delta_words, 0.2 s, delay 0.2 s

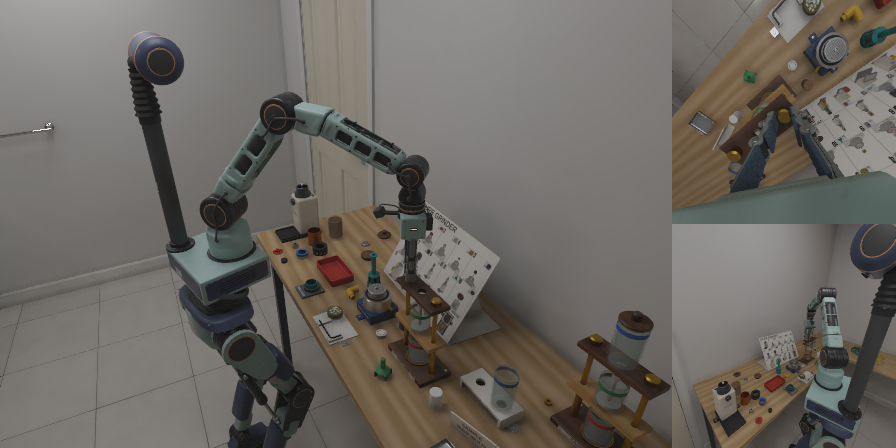R 164 688 997, 0 100 0, 3 0 100, 24. Base. Camera 1737, -2 47 88, 100 5 0

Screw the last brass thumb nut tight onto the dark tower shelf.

R right 0 cw 5 close 11 B500500500
